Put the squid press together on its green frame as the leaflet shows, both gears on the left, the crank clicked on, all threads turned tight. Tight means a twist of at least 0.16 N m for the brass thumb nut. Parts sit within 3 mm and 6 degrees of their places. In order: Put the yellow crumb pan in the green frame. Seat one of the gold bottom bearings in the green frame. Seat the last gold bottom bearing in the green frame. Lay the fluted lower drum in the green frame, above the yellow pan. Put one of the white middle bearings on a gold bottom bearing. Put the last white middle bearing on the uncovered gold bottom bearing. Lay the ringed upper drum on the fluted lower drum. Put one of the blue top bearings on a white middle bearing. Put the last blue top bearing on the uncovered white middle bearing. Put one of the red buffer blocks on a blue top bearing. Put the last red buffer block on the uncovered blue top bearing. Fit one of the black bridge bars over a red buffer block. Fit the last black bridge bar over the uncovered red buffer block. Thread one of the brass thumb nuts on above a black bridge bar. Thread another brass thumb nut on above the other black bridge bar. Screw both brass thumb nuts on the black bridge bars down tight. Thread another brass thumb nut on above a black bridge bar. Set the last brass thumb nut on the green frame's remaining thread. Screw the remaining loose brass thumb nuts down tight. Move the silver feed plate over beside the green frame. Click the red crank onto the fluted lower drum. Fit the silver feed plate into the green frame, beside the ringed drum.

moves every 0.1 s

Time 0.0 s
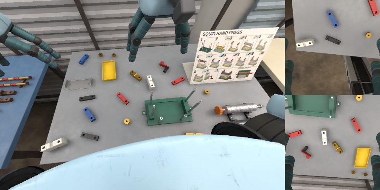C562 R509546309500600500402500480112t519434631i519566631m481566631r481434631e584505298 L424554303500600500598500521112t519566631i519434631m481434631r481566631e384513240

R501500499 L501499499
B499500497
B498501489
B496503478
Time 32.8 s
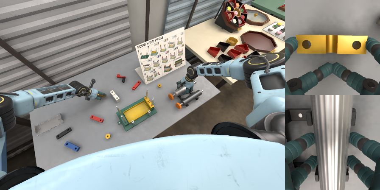C562 R577676356501600500447500585040t518472631i519528631m481528631r481471631e595566305 L419676343509595531596500471083t519548631i519449631m481495624r481505624e396571272

Rt500504500i500493499m500493499r500507499
Rt500514496i500477493m500477493r500524493
Rt500523491i500464484m500464484r500537484
Rt500525490i500461481m500461481r500539481
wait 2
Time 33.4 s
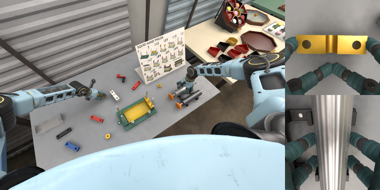C562 R577676356501600500447500585036t518474630i519526630m481526631r481474630e595566305 L419676343509595531596500471083t519548631i519449631m481495624r481505624e396571272

hold
hold
R500498499
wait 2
L502498498
L506497495501501500500
L515494489501503500500
L526489481500506500500e493498495
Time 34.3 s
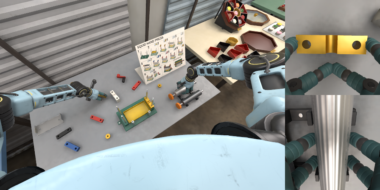C562 R577676356501600500447500585036t519474630i519526630m481526631r481474630e595566305 L422675341510595531595500469083t519548631i519449631m481495624r481505624e396571272

L540480474500509500500e488498488
L550468468500514500500e484500482
L556451464500519499500e480501475
L555431462500525499500e478501470
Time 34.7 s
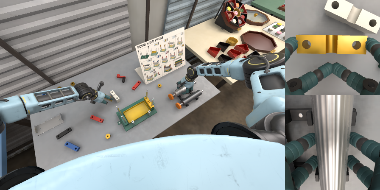C562 R577676356501600500447500585036t519474630i519526630m481526631r481474630e595566305 L438665331515595529589500454083t519548631i519449631m481495624r481505624e391570267

L547413461500529499500i500549490e476499465
L532404461501532500500e477496464
L517407461500531500500e480495465
L504418463500529500500e483494468
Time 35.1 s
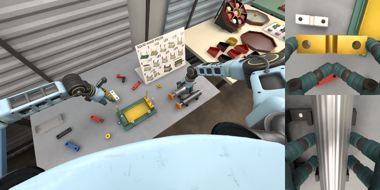C562 R577676357501600500447500585036t519474630i519526630m481526631r481474630e595567305 L449636319523594523569501428083t519548631i519449631m481495624r481505624e383569255

L497434467499524500500e487493474
L495452474499518500500e490494480
L496470483499511500500e495498488
L498484491e498499495
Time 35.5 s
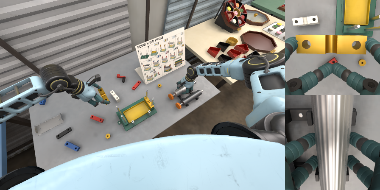C562 R577676357501600500447500585036t519474630i519526630m481526631r481474630e595566306 L448621312527595518554501416083t519548631i519449631m481495624r481505624e379567247

L499493495
hold
L499498498500501499500
hold
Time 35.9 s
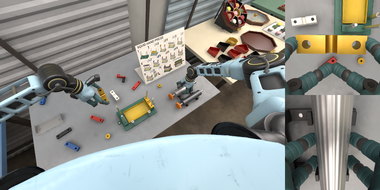C562 R577676357501600500447500585036t519474630i519526630m481526631r481474630e595566305 L447620311527595517553500415083t519548631i519449631m481495624r481505624e379567247

R500497499 L500499498
R500490499 L505503493
R500482499 L511508485
R499474498 L520516474
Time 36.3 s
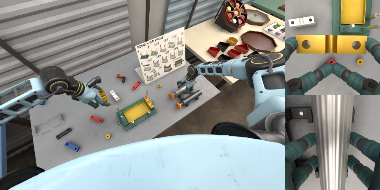C562 R577674356501600500447500585036t518474630i519526630m481526631r481474630e596565304 L449622309528595517553500415083t519548631i519449631m481495624r481505624e379568246

R499471497t500523492 L527522465
R499473497 L528524464
L524523470
L516516480
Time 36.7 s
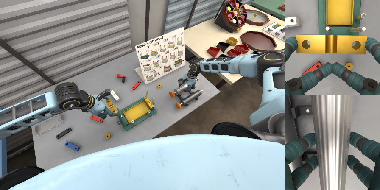C562 R577667356501600500447500585036t518474630i519526630m481526631r481474630e599561304 L458630299527595517553500415083t519548631i519449631m481495624r481505624e380572246

hold
hold
hold
hold
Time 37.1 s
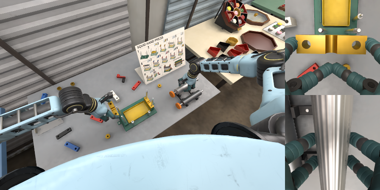C562 R577667356501600500447500585036t518474630i519526630m481526631r481474630e600561303 L459632297528595517553500415083t519548631i519449631m481495624r481505624e380574245

hold
hold
L499499498
L498500498
R499497498
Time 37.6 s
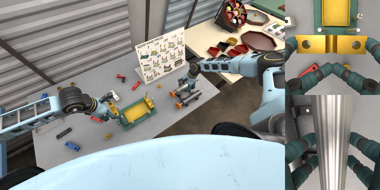C562 R577667356501600500447500585036t518474630i519526630m481526631r481474630e599561303 L459632298528595517553500415083t519548631i519449631m481495624r481505624e380574245

hold
hold
hold
L508498498
L517500498
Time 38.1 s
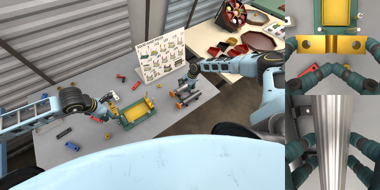C562 R577667356501600500447500585036t518474630i519526630m481526631r481474630e600561303 L460632297528595517553500415083t519548631i519449631m481495624r481505624e381574246

L519504498
L514509498
L507513498
L503515497
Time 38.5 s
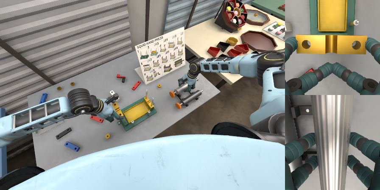C562 R577667356501600500447500585036t518474630i519526630m481526631r481474630e599561303 L465635297527595517553500415083t519548631i519449631m481495624r481505624e383578249

L500517497
R499496498 L499520497
L499528498
L499537498
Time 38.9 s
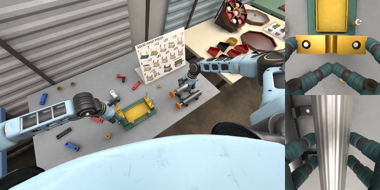C562 R577667356501600500447500585036t518474630i519526630m481526631r481474630e600561303 L465642297528595517553500415083t519548631i519449631m481495624r481505624e385580249

L499544498
L498547498
L499547498
L499545497
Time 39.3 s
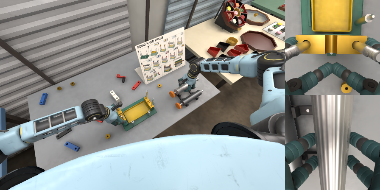C562 R577667356501600500447500585036t518474630i519526630m481526631r481474630e600561303 L465657298528595517553500415083t519548631i519449631m481495624r481505624e388586248

L499537497
L499528497
L499516498
L499507498
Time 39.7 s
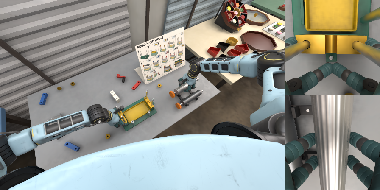C562 R577667356501600500447500585036t518474630i519526630m481526631r481474630e600561303 L465668297528595517553500415083t519548631i519449631m481495624r481505624e390589247

hold
hold
hold
hold
R492492498
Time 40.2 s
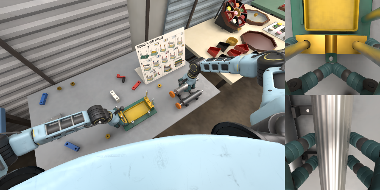C562 R577667356501600500447500585036t518474630i519526630m481526631r481474630e600561303 L465669297528595517553500415083t519548631i519449631m481495624r481505624e391590247

R475482498500501500500 Lt500468496i499548490
R450464497e497495504
R428441496500500501500e497495504
R418418495500499500500e497496503
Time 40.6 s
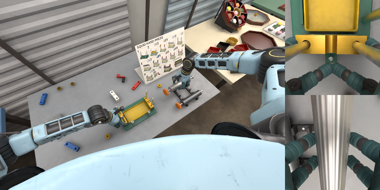C562 R560655355500600500448500585036t518474630i519526630m481526631r481474630e599559304 L465669297528595517553500415083t518548631i519449631m481495624r481505624e390590247

R422401495500498500500e495494505
R435392493e495494505
R452392492e493496506
R468402491e494497505
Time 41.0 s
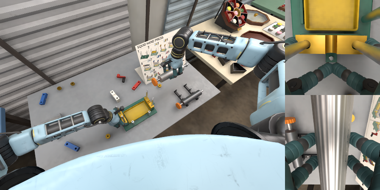C562 R540622354500600500446500584036t518474630i519526630m481526631r481474630e599557305 L465669297528595517553500415083t518548631i519449631m481495624r481505624e391590247

R482420491500501500500e495498504
R491444492e496499503
R496467494t500522493m500461480
hold
